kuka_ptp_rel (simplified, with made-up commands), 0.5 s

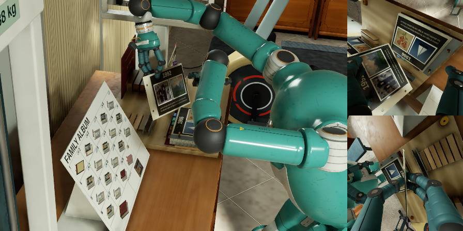R joints 119 80 -72 79 126 -107 79, 503 -281 216, -22 32 -92, 68 -63 -38, 0, tips 0 -8 144, 12 7 146, -12 7 146. L joints 119 24 -60 106 83 -77 23, 368 -201 160, 11 -49 -86, -6 86 -50, 126, tips 0 91 135, 12 -90 136, -12 -90 136. Torso joints 393. Base. Camera 691 1389 1104, -13 -84 -53, -99 12 5

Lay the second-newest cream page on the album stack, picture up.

R: PTP_REL {A1 -5.89, A2 9.49, A3 0.62, A4 6.59, A5 12.61, A6 5.87, A7 12.25}
L: PTP_REL {A1 -1.99, A2 -0.43, A3 -0.29, A4 4.82, A5 -12.24, A6 4.82, A7 14.39}
